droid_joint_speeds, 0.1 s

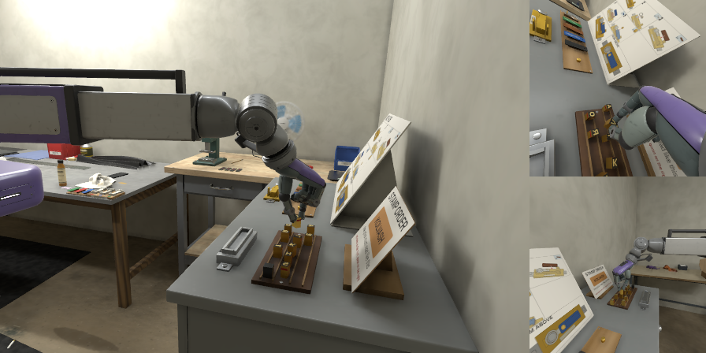R joints -17 92 166 22 -61 -38, 740 283 1020, 0 0 -100, 65 76 0, 0, tips 15 39 121, 16 61 122, 7 32 73, -8 28 66, -17 31 57. Torso joints 706. Base. Camera 870 -349 1260, -30 92 -24, 95 32 4

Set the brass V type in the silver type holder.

[-0.19, 0.01, -0.142, -1.02, 0.38, 1.80, 1.00, 0.000, 0.000, 0.000, 0.000, 0.000, 0.000, 0.000, 0.000, 0.000, 0.000, 0.000, 0.000, 0.000, 0.000, 0.000, 0.000, 0.000, 0.000, 0.00]
